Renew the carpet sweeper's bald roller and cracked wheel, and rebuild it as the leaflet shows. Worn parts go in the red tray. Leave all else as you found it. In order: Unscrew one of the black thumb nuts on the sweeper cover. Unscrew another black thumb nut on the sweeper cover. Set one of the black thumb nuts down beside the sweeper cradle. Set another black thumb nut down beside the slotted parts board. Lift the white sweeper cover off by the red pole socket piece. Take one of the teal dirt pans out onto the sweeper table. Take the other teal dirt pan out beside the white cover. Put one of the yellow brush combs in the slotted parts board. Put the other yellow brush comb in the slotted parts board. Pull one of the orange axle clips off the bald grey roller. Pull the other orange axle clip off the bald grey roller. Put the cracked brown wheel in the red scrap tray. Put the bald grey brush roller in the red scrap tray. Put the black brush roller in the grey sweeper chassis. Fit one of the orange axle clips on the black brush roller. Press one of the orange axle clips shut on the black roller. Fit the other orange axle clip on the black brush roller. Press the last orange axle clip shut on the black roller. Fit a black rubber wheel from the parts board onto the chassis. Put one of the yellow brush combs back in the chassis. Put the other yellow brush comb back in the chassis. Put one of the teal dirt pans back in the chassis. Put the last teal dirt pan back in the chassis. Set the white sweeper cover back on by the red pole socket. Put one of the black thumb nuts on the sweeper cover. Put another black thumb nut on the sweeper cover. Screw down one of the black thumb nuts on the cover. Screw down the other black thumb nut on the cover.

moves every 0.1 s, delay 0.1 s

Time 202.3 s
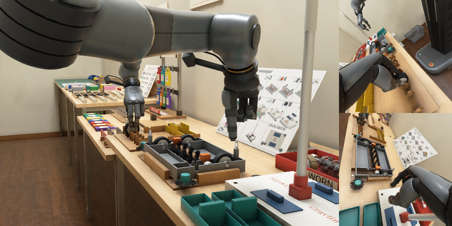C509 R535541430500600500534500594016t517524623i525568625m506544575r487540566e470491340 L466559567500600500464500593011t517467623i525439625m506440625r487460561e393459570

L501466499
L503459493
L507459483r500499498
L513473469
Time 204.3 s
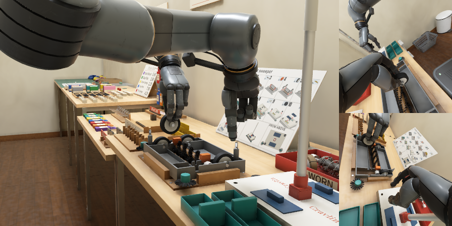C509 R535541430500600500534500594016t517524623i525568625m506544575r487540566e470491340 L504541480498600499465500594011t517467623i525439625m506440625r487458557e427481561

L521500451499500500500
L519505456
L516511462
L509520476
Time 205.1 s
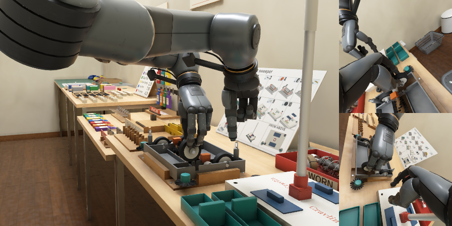C509 R535541430500600500534500594016t517524623i525568625m506544575r487540566e470491340 L514553456498600498466501594011t517467623i525439625m506440625r487458557e446493541

L500506500
hold
hold
L500500501
hold
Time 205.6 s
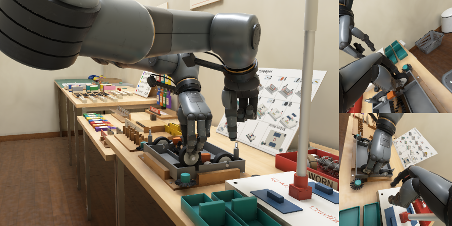C509 R535541430500600500534500594016t517524623i525568625m506544575r487540566e470491340 L514556456498600498466501594011t517467623i525439625m506440625r487458557e445494541

hold
hold
L500501500
L502502501500501500500
L503503501
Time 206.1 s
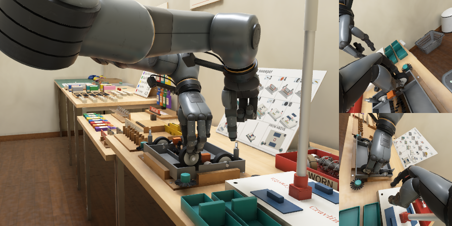C509 R535541430500600500534500594016t517524623i525568625m506544575r487540566e470491340 L515556456498600498466501594011t517467623i525439625m506440625r487458557e445494540

L504503501
L504503501499501500500
L504503502
L503503501
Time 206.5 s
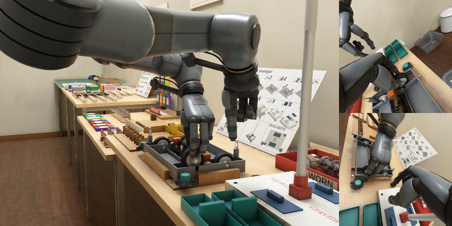C509 R535541430500600500534500594016t517524623i525568625m506544575r487540566e470491340 L516558457498600498467502594011t517467623i525439625m506440625r487458557e446494540

L501502500
L500502500
L500504501
L500505500
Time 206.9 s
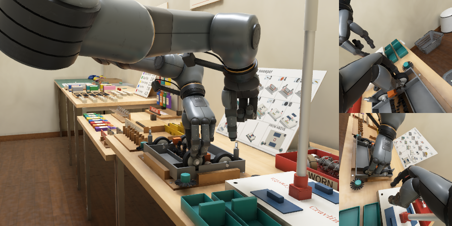C509 R535541430500600500534500594016t517524623i525568625m506544575r487540566e470491340 L517559457498600498467502594011t517467623i525439625m506440625r487458557e446494539

L500505500
L500505500
L500505500
L500505500
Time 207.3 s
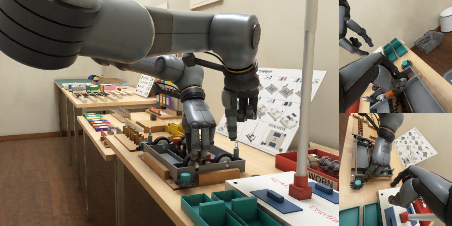C509 R535541430500600500534500594016t517524623i525568625m506544575r487540566e470491340 L517562457498600498467502594011t517467623i525439625m506440625r487458557e446495538

L500505500
L500504500
hold
hold
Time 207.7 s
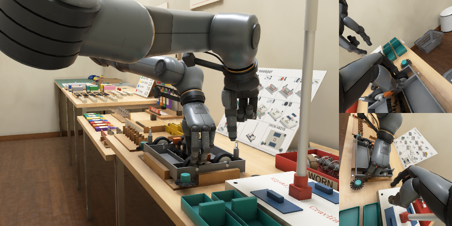C509 R535541430500600500534500594016t517524623i525568625m506544575r487540566e470491340 L517563457498600498467502594011t517467623i525439624m506440625r487458557e446496538

Lt501488496i500506498m500506498r500499499
Lt500496499i500502499m500502499r500500499
Lt500501500i500499500m500499500r500501500
Lt500501500i500499500m500499500r500501501
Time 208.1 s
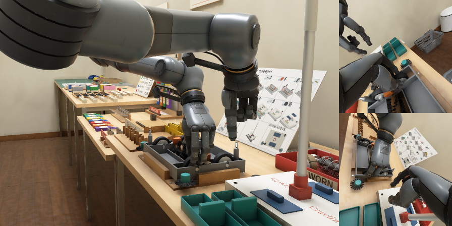C509 R535541430500600500534500594016t517524623i525568625m506544575r487540566e470491340 L517563457498600498467502594013t517468623i525438624m506439625r487458557e446496538

Lt500502500i500498500m500498500
L500500500t500502500i500497500m500498500
L500496500t500507500i501494500m500493500r500500502
L500489500t500509500i501494500m500493500r500501505
L500480500t500507500r500501505
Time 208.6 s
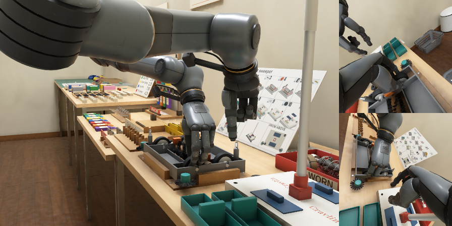C509 R535541430500600500534500594016t517524623i525568625m506544575r487540566e470491340 L517561457498600498467502594025t517474623i525432624m506432625r487459559e446495539

L500474503500499500500t500495500i500503500m500505500r500501507
L499469513501495500500t500493500m500506500e496487517
L498469525500491500500
L496480538500486499500t500499500i500501500
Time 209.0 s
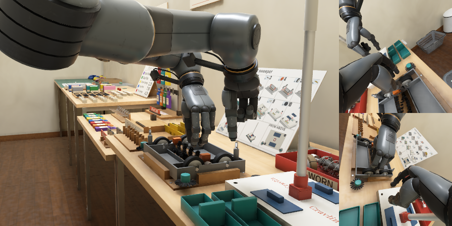C509 R535541430500600500534500594016t517524623i525568625m506544575r487540566e470491340 L517548462499600498461502592018t517470624i525435624m506436625r487460566e444490546

L494494548500482499500t500496499i500502500m500503499
L494500552500480500500t500499500m500501500
L495500552500480500500t500498500i500501500m500502500
L496500551500481499500t500494499i500503499m500503499r500500498
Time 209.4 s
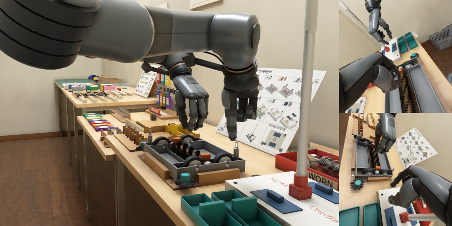C509 R535541430500600500534500594016t517524623i525568625m506544575r487540566e470491340 L514547481500600497439502579015t517468623i525436625m506438625r487460566e432489554

L496500551500481499500t500501500i500501500m500499500r500500501
L495501552500480500500r500500501
L495500552500480500500
L495500551501480499500
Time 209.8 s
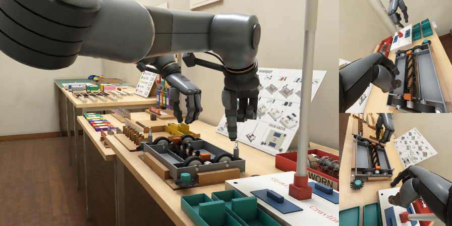C509 R535541430500600500534500594016t517524623i525568625m506544575r487540566e470491340 L512546503502600497418503558014t517468623i525437624m506438625r487460567e416486561

L496500551501481499500
L496500551500481499500
L495501551500480499500
L495501551501480499500
